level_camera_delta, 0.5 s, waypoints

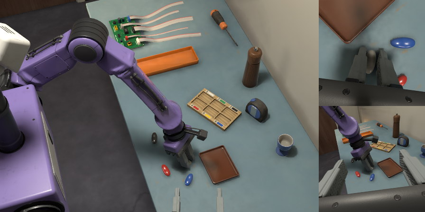R 65 1090 548, 6 17 98, 100 -6 -5, 94. L 49 1305 779, 28 95 -17, -53 0 -85, 22. Camera 2124, -2 79 61, 100 3 0

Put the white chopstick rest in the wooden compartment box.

R500500500 L499500501500500500494
